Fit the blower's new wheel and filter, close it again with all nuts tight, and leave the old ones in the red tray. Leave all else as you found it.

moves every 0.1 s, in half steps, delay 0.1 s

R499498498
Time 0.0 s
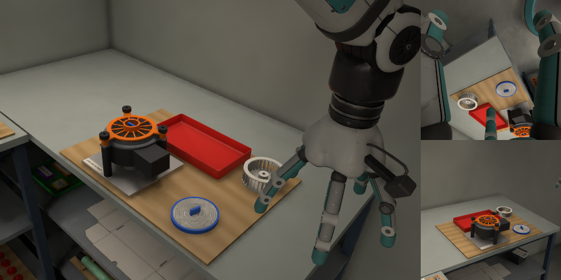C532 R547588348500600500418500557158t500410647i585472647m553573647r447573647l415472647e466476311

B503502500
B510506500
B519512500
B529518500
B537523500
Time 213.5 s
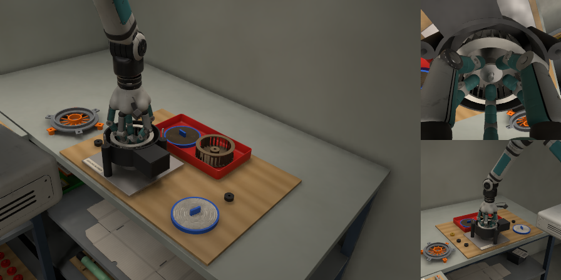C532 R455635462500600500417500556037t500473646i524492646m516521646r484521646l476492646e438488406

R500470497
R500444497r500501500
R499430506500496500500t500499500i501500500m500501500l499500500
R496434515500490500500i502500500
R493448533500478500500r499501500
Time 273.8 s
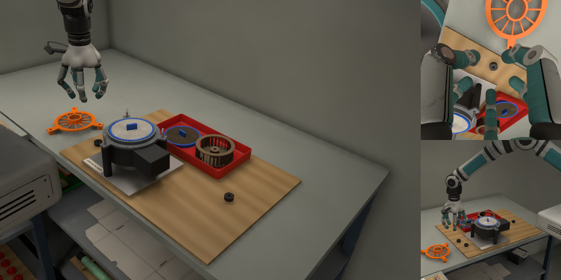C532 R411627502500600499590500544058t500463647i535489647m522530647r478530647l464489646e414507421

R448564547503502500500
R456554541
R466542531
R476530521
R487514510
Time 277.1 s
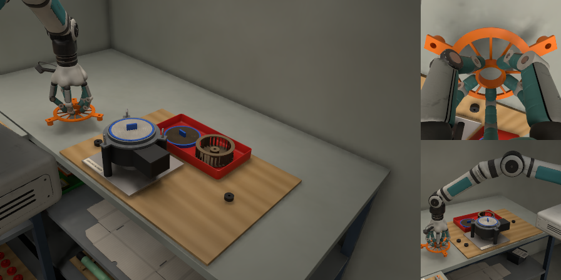C532 R399643514500600500590500543038t500473646i525492646m516521646r484522646l475492646e408526427

R548400454
R557408446
R564420439
R570432434
R577454426
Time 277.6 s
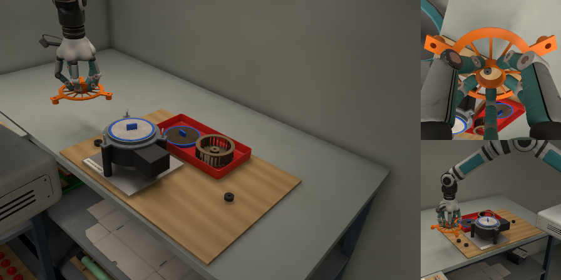C532 R412618502500600501590500543038t500473646i525492646m516521646r484522646l475492646e415498417

R584474421
R587488419
R587494419
R585498417i483504492
R584498419
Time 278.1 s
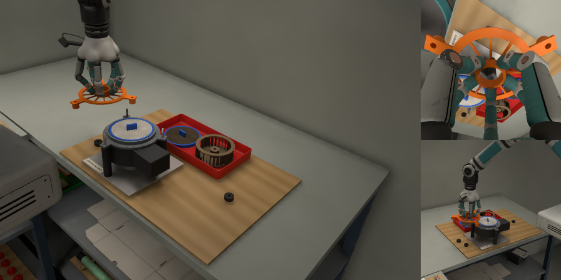C532 R434612482500600501590500543038t500473646i525492646m516521646r484522646l475492646e425483404

R577500426
R566502438
R551506451
R536508465
R520504480
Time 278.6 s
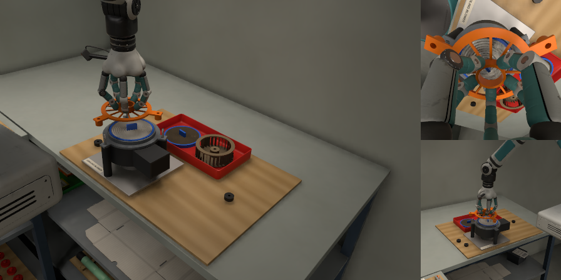C532 R453613464500600500590500543038t500473646i525492646m516521646r484522646l475492646e433477395

hold
hold
hold
R500500497
R500506497
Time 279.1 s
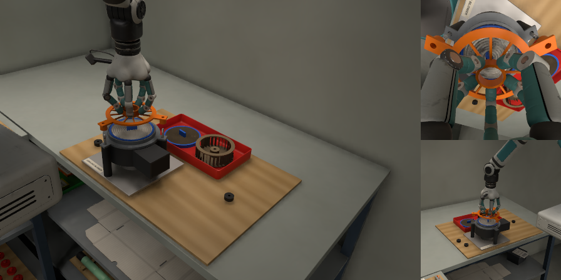C532 R455614462500600500590500543038t500473646i525492646m516521646r484522646l475492646e435477395

R500510497
R500510497
R500508497
R500508497
R500508497i483504491r509485491l515506492
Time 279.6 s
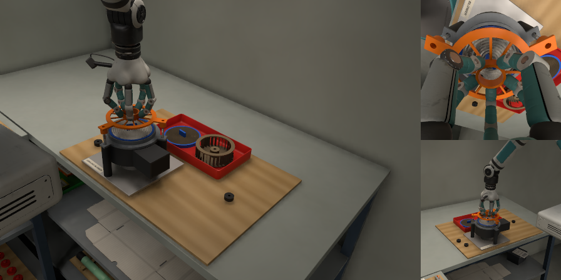C532 R455617462500600500590500543038t500473646i525492646m516521646r484522646l475492646e435478397

R500506497
R500504497
R500504497
R500506497
R500508497
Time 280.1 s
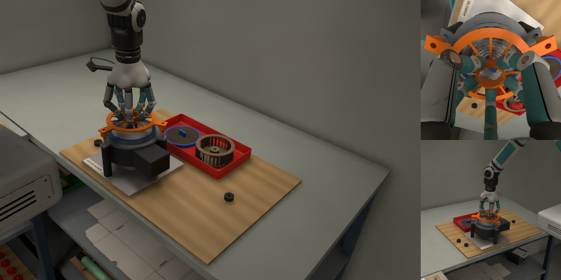C532 R455619462500600500590500543038t500473646i525492646m516521646r484522646l474492646e435479398

R500508497
R500508497
R500508497
R500510497
R500510497
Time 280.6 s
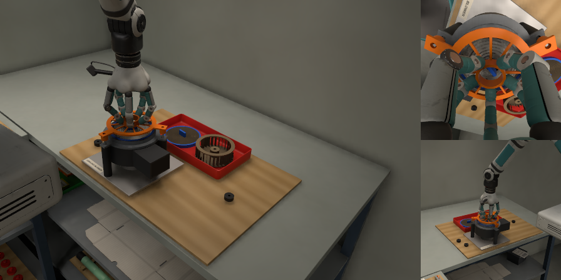C532 R455621462500600500590500543038t500473646i525492646m516521646r484522646l474492646e436480399

R499510496
R499508496
R502506496
hold
R500502497
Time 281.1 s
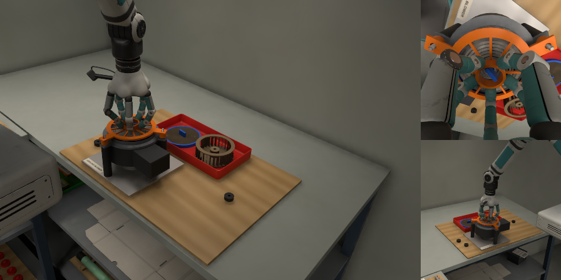C532 R455624462500600500590500543038t500473646i525492646m516521646r484522646l474492646e436482401

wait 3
Rt500510495i485503493m491488494r509487494l513505494
Rt500504499i494501498m496495498r504495498l506502498
Rt500499500i501500500m500501500r499500500l499500500
hold
Rt500499500m500500499r500500499
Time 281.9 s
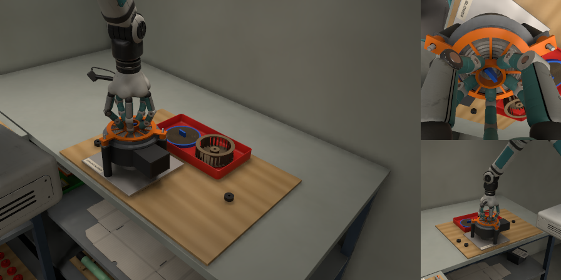C532 R455625462500600500590500543042t500472646i527492646m517523646r482524646l473491646e436482401

Ri501500500m501500500r500500499l500500499
Rt500498500i502499500m501502500r499502500l498499500
Rt500493500i507497500m504505500r496505500l494498500
Rt500490500i510496500m505507500r495507500l492498500
Rt500490500i510496500m504505500r497504500l494498500
Rt500492500i508497500
hold
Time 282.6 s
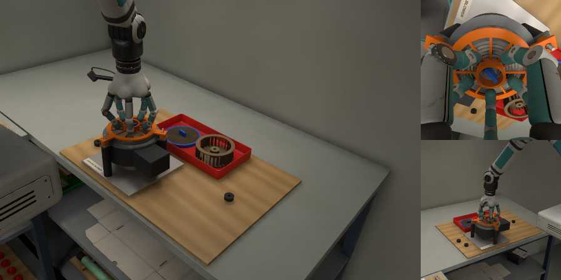C532 R455625462500600500590500543057t500463646i535489646m521529646r478530646l466489646e436482401

Rt500501499i498501499m497497499r502498499l503501499
Rt500509498i488504497m493491496r506492497l510503497
Rt500514496i481506494m489486493r510486494l516505494
Rt500512497i484505495m491488495r509488495l515505495
R500496497t500495502i507498503m506508503r495507503l492497503
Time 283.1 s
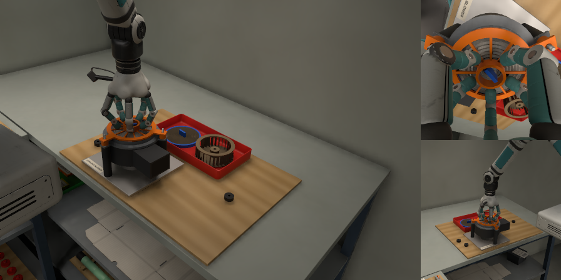C532 R455625462500600500590500543040t500470643i526491643m516521643r484522643l474491643e436482401

R500482497t500491504i510497504m507510504r494509504l489497504
R499464498i511497505m507511504r493510504l488497504
R495456506500494500500t500498501i504499501m503504501r497504501l495499501
R488460517498488501500m500501500r500501500l499500500
R473472538500474500500r501499499l502500499
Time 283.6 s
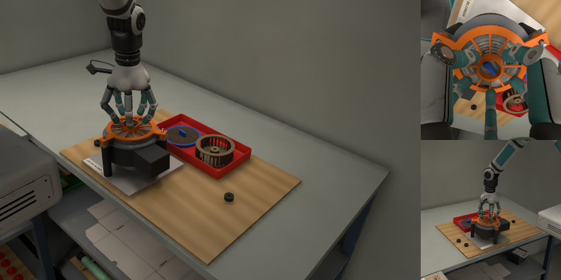C532 R455619462500600500589500545060t500462647i536488647m523531647r477531647l463488647e435479398

R461486555500458500500m499499500
R450494573500450500500
R444498585500450500500
R441502585501448502500
R445506580501448502500
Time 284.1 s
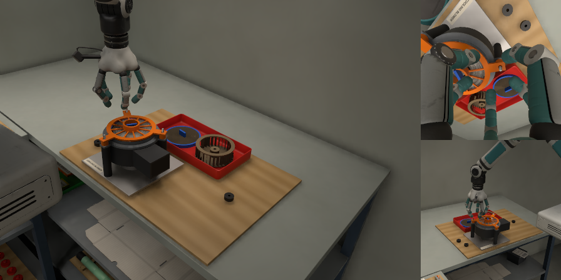C532 R444615480500600499567500574058t500463647i536488646m522530647r478530646l465488646e430484405

R456518564501448502500
R466536548501448502500
R479556531502450499500
R488574517502450499500
R495582506501452502500
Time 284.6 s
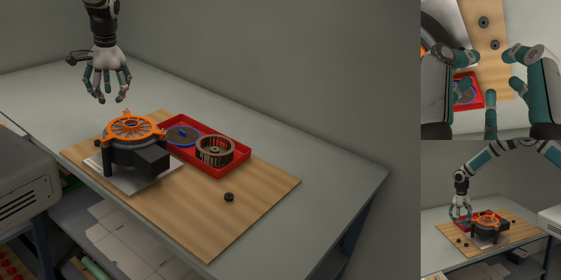C532 R432626497501600499520501598058t500463647i536488646m522530647r478530646l465488646e425501418

R498582501501456502500
R500568500503470500500
R499552498502486499500
R499528498
hold
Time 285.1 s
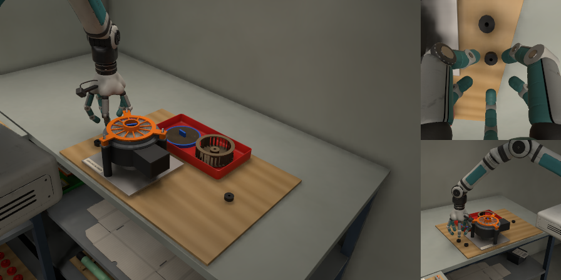C532 R432644498500600499492501600058t500463647i536488646m522530647r478530646l465488646e425511423

R500496497
R502496496501500502500
hold
R500498497
Rt500501500m499499500
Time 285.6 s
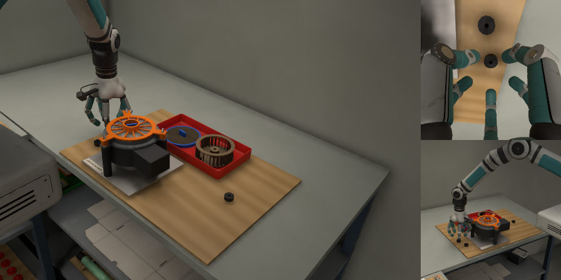C532 R432645498500600500492500600058t500463647i536488646m522530647r478530646l465488646e425512423

R500508497t500505500i496501500m497496500r502497500l504502500
R500522497m497496500
R500532497t500505500i496501500m497496500r502496500l504502500
R500532497t500505500i496501500m497496500r502496500l504501500
R499530496t500504500i496502500r503497500l504501500
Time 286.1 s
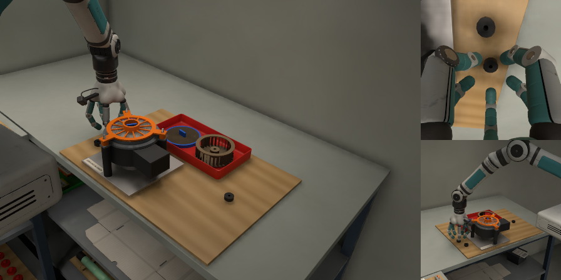C532 R431650498500600500492500600050t500468647i532489646m519526647r480527646l468490646e425515425

R500526497i496502500r503497500l504501500
R500518497t500502499i497501499m498497499r502498499l503501499
Rt500501500i500500501m500499500r500500501l501500500
Rt500501500i499500500m499498500r501499500l501500500
Rt500505498i492502497m495493497r505493497l508503497
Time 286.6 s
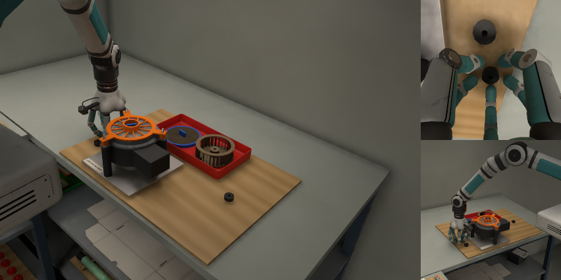C532 R431656498500600500492500600041t500472646i528491647m516522646r483524647l473491646e425520426

Rt500501500i499500500m500499500r500499500l500500501
Rt500503501i498501501m499498501r501498501l502501501
Rt500505501i496501501m498497501r502497501l503501501
Rt500509500i492503500m497497500r505493500l508503500
Rt500505500i495502500m497496500r503496500l505502500
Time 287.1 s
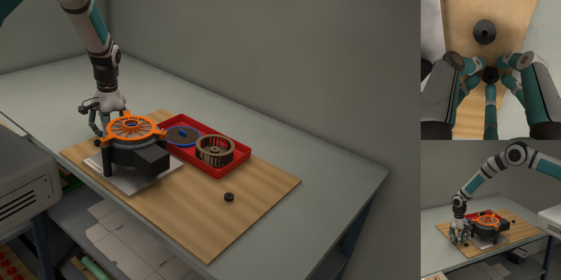C532 R431656498500600500492500600032t500477647i524492647m514519647r485520647l476492647e425520426

Rt500504500i495502500m497496500r503496500l505501500
Rt500501499i499500499m499499499r501499499l502500499
Rt500505497i494502496m496495496r504494496l507502496
Rt500509495i489503494m493490493r507490493l512504493
Rt500511494i487504493m491488492r509488492l513505492
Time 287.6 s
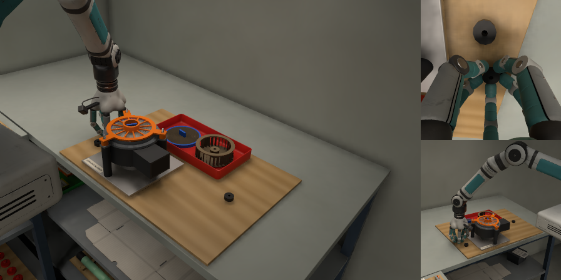C532 R431656498500600500492500600022t500482646i517494646m512516646r488516646l482494646e425520426

R500496497t500510495r508489493l512505493
R500486497i489503494
R500470497
R500444497
R500424497500498500500
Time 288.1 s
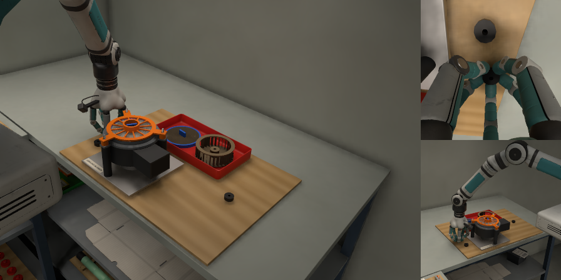C532 R431653498500600500492500600020t500483646i516495645m511515646r489515645l483494645e425518425

R500422497500478500500
R502430496500450500500
R502438496500424500500
R502442496500406500500
R502444496499398498500
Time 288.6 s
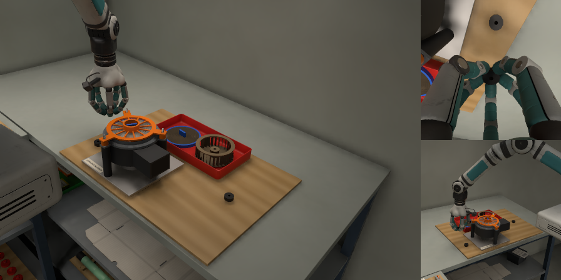C532 R432633497500600500451500587020t500483646i516495645m511515646r489515645l483494645e425503419

R504444495499394498500i489502494l511506493
R509446488500396500500
R517450482500398500500
R523456477500400500500
R528468471500400500500
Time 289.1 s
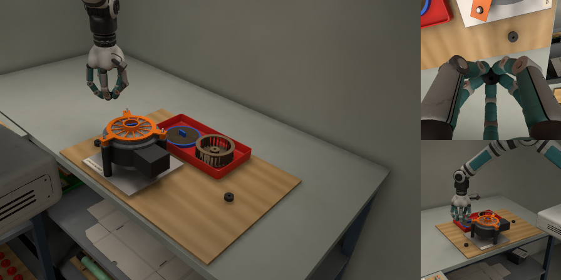C532 R434619495500600500400500509020t500483646i516495645m511515646r489515645l483494645e426494413

R531476469500402500500
R535484466499404498500
R538490464499404498500
R538492464500410500500
R536494465500426500500
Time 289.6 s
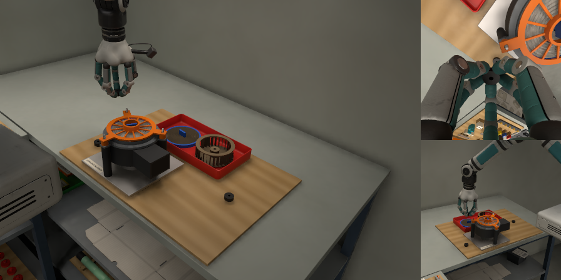C532 R442615488500600500425500433020t500483646i516495645m511515646r489515645l483494645e429488408

R530494470500448500500
R515496481500474500500m491488492l510506494
hold
hold
R502510499
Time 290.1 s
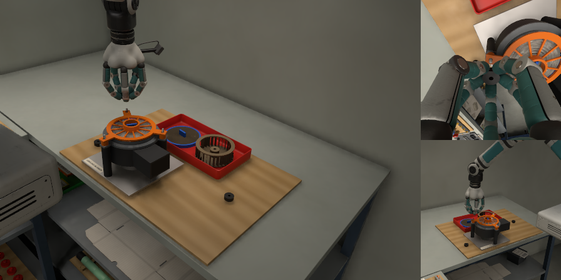C532 R448614482500600500458500409020t500483646i516495645m511515646r489515645l483495645e432485405

R502522499500500500500
R500524497
R499520496
R499512496
hold
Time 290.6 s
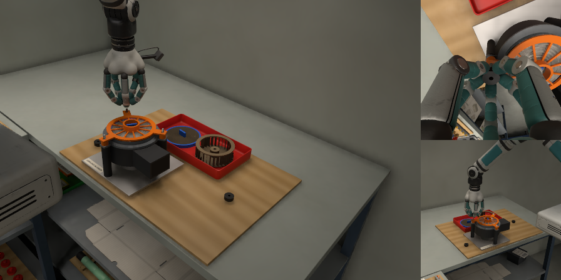C532 R448619482500600500458500409020t500483646i516495645m511515646r489515645l483495645e432488408

hold
hold
R502500496
R500504497
R500508497
R500506497
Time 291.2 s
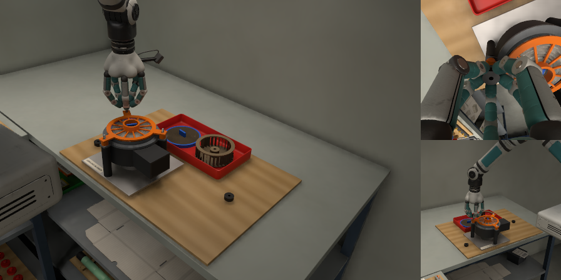C532 R448621482500600500458500409020t500483646i516495645m511515646r489515645l483495645e432489408

R500504497
R500504497t500510495i489501495m490488492l510505495
R500504497
R500506497
R500508497
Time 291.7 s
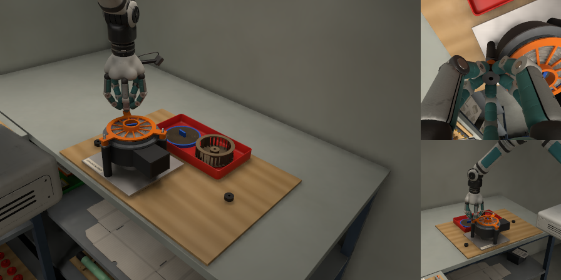C532 R448622482500600500458500409020t500483646i516495645m511515646r489515645l483494646e432490409

R500508497
R500504497
R499502496
R499504496
hold
R500498497
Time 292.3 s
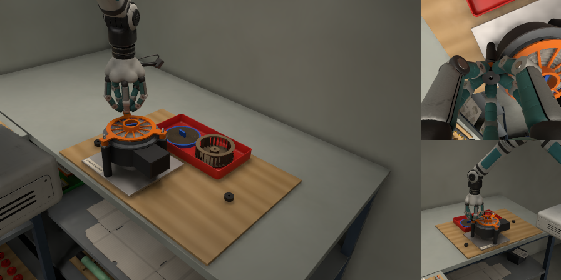C532 R448624482500600500458500409020t500483646i516494645m511515646r489515645l483494646e433491410

hold
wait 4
R498498497500506500500
R498498497500542500500
R498500497500582500500t500511494i490503494m490488491r506489494
R498500497500602500500
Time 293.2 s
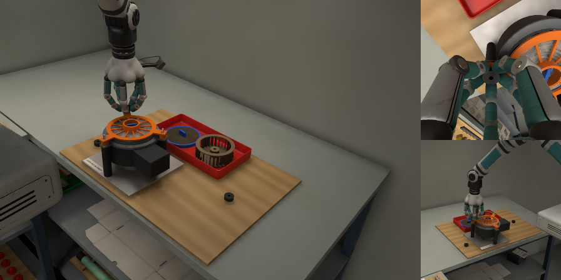C532 R448624482500600500440500420020t500483646i516494645m512515646r490515645l483495646e433490410

R498498497500606500500
R499498498501606502500
R499500498501606502500
R499498498500606500500
R499498498500606500500
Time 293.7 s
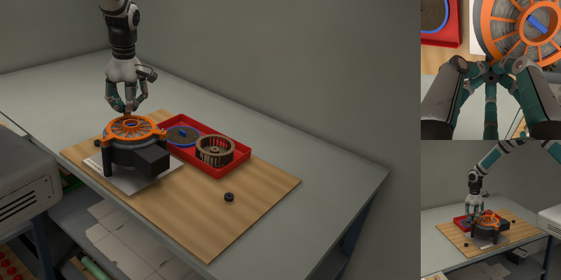C532 R448624482500600500400500505020t500483646i516494645m512515645r489515645l483494646e433491410

R499500498500606500500
R499498498500606500500
R499498498500606500500
R499500498501606502500
R499500498501606502500
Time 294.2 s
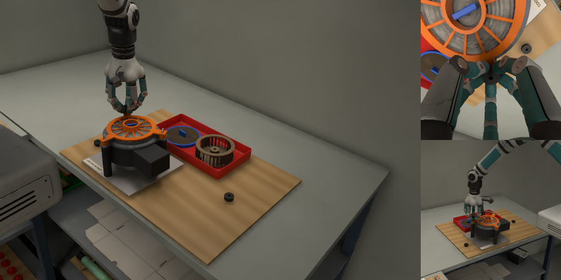C532 R448624482500600500457500590020t500483646i516494645m511515645r489515645l483494646e433491410

R500498500500606500500
R500498500500606500500
R500500500502604499500
R500500500502604499500
R502498499501606502500
